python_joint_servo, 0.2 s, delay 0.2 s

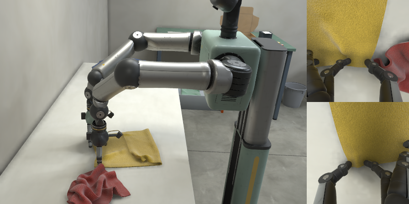R joints 92 8 -125 65 -58 15 47, 616 -95 820, 0 0 -100, -24 97 0, 28, tips 0 -24 145, 23 100 132, 0 22 146, -23 103 129. L joints 96 13 -128 84 -54 9 80, 557 93 821, 1 0 -100, -13 99 0, 32, tips 0 26 145, 23 -102 129, 0 -24 146, -23 -102 129. Torso joints 756. Base. Camera 344 1246 1625, -1 -91 -41, -100 -1 5
right.servo_j([1.599, 0.145, -2.181, 1.140, -1.015, 0.263, 0.825])
right.gripper.move(0.028)
right.move_thumb(0.000, -0.024, 0.145)
right.move_index(0.023, 0.100, 0.132)
right.move_middle(0.000, 0.022, 0.146)
right.move_ring(-0.023, 0.103, 0.129)
left.servo_j([1.677, 0.225, -2.230, 1.467, -0.941, 0.152, 1.395])
left.gripper.move(0.032)
left.move_thumb(0.000, 0.026, 0.145)
left.move_index(0.023, -0.102, 0.129)
left.move_middle(0.000, -0.024, 0.146)
left.move_ring(-0.023, -0.102, 0.129)
torso.move(0.756)
base.move(0.000, 0.000, 0.000)

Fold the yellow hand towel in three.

right.servo_j([1.594, 0.138, -2.181, 1.135, -1.015, 0.262, 0.827])
right.gripper.move(0.016)
right.move_thumb(0.000, -0.018, 0.145)
right.move_index(0.023, 0.103, 0.129)
right.move_middle(0.000, 0.016, 0.146)
left.servo_j([1.673, 0.222, -2.234, 1.460, -0.943, 0.153, 1.392])
left.gripper.move(0.010)
left.move_thumb(0.000, 0.018, 0.145)
left.move_middle(0.000, -0.018, 0.146)
